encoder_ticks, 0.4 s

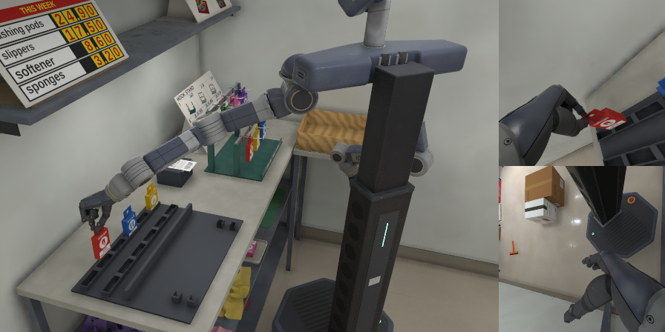R joints -18 -16 -14 90 -15 -109 -73, 147 -228 -21, -10 -90 -43, -49 42 -76, 96, tips 15 -12 123, 21 106 124, 4 106 125, -13 107 122, -28 104 102. L joints 71 67 75 49 -24 -56 -82, 80 860 169, -14 26 -96, -57 -81 -14, 0, tips 15 -39 124, 17 -52 125, 7 -45 63, -10 -42 56, -22 -42 51. Torso joints 672. Base. Camera -966 815 944, 79 -33 -51, -38 -92 1
1843,1869,1893,3067,1873,807,1214,96,15,-12,123,21,106,124,4,106,125,-13,107,122,-28,104,102,2859,2814,2906,2601,1781,1408,1120,0,15,-39,124,17,-52,125,7,-45,63,-10,-42,56,-22,-42,51,672,0,0,2048

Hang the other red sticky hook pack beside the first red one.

1843,1868,1894,3069,1873,805,1213,96,15,-12,123,21,106,124,4,106,125,-13,107,122,-28,104,102,2740,2855,2910,2798,1734,1289,1143,0,16,-47,122,18,-44,123,7,-45,63,-10,-42,57,-21,-41,52,671,0,0,2048
